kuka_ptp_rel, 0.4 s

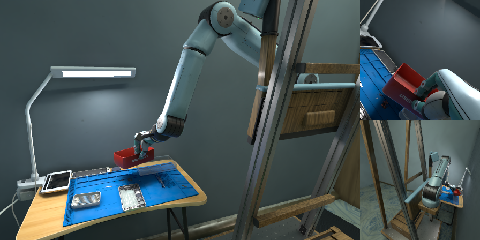R joints -87 56 1 104 81 -52 -27, 443 549 112, 33 8 -94, 87 35 34, 0, tips 16 40 124, 24 53 126, 8 52 126, -10 43 56, -22 41 51. Torso joints 448. Camera -378 722 451, 90 -38 -23, -39 -92 1

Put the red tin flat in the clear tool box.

PTP_REL {A1 0.97, A2 1.57, A3 0.75, A4 -1.20, A5 12.52, A6 -7.47, A7 3.06}
